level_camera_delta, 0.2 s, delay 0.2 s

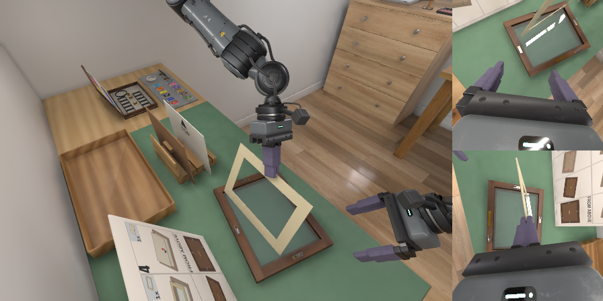R 97 428 346, 3 83 -55, -76 -34 -55, 1. L 269 479 220, -63 77 13, 20 0 98, 94. Base. Camera 618, -2 72 70, 100 2 0

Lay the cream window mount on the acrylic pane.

R492512491500509501499 L500500500500500500500 B500500500
